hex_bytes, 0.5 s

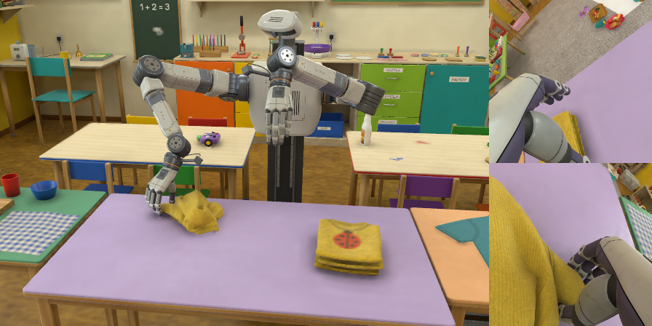R -278 737 1451, 0 100 0, -57 0 -82, 38, tips 15 18 125, 21 77 126, 4 66 125, -12 66 122, -28 72 110. L 79 426 1310, 0 100 0, 13 0 99, 96, tips 15 12 123, 21 -106 124, 4 -106 125, -13 -107 122, -28 -104 102. Camera 752, 0 37 93, 100 1 0

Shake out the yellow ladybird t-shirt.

800800800800800800D337FF8677FD8007917FA80079B8028007948017FE78F800800800800800800800000800800800800800800800800800800800800800800800
